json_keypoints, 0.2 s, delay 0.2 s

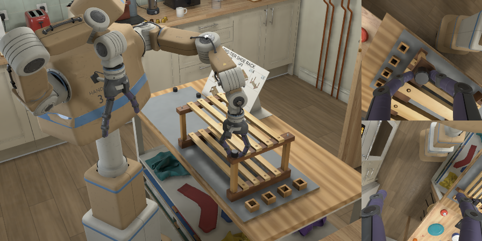R 284 -202 526, 0 0 -100, 0 100 0, 126, tips 0 -74 146, 0 74 147. L 484 164 240, 0 0 -100, -99 -16 0, 28, tips 0 22 146, 0 -23 147. Base. Camera 1010 -966 1161, -47 70 -53, 85 53 -5
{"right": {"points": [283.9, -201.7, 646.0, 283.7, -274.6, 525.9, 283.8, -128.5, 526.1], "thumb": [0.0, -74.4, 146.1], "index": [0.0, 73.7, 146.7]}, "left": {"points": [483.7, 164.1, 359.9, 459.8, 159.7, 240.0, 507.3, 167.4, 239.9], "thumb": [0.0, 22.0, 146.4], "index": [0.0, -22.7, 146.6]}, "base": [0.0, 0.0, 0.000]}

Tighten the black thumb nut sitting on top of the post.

{"right": {"points": [284.0, -201.7, 646.0, 283.7, -274.5, 525.9, 283.9, -128.4, 526.2], "index": [0.0, 73.6, 146.8]}, "left": {"points": [484.1, 164.1, 359.9, 470.7, 162.2, 240.0, 496.8, 164.9, 239.9], "thumb": [0.0, 1.6, 138.4], "index": [0.0, 5.3, 134.8]}}
